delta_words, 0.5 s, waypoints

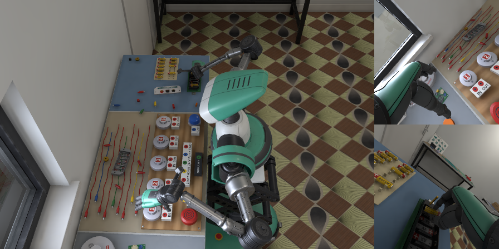R -3 1529 1699, 0 94 33, 4 -33 94, 5, tips 15 32 125, 16 60 125, 7 45 63, -10 43 55, -22 42 51. L -177 1318 688, 0 100 0, 95 0 -31, 96, tips 15 12 123, 21 -106 124, 4 -106 125, -13 -107 122, -28 -104 102. Base. Camera 1563, -3 77 64, 100 4 0

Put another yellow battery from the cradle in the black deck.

R left 1 up 14 away 2 tipnear 10 cw 1 open 3t500498500i500502500m500497507r500498506l500498505 L right 0 ccw 1 B500500500
